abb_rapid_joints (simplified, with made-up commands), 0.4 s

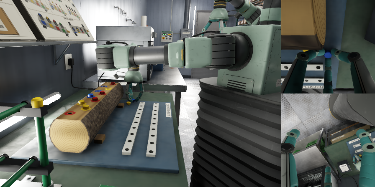R joints 119 31 -72 108 -110 142 123, 362 -124 338, 0 0 -100, 0 100 0, 142, tips 0 -82 147, 71 41 147, -71 41 147. L joints 82 51 -84 102 -131 111 10, 495 286 31, -1 0 -100, 100 -7 -1, 18, tips 0 17 147, 15 -9 147, -14 -8 147. Torso joints 324. Base. Camera -405 731 331, 85 -46 -26, -47 -88 2
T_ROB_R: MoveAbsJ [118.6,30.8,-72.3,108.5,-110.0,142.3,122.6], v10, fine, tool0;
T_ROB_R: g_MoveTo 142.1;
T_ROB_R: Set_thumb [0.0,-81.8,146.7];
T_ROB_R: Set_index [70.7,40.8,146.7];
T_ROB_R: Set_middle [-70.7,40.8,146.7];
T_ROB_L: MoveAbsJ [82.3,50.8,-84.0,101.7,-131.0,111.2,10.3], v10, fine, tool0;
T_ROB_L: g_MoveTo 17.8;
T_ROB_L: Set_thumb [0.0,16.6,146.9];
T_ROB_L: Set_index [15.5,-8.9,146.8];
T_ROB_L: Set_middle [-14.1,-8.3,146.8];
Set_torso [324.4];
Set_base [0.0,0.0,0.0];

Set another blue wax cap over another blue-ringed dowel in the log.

T_ROB_L: g_MoveTo 0.6;
T_ROB_L: Set_thumb [0.0,8.0,142.4];
T_ROB_L: Set_index [5.0,-2.7,141.3];
T_ROB_L: Set_middle [-3.8,-2.2,140.7];
Set_base [0.1,-0.1,0.0];
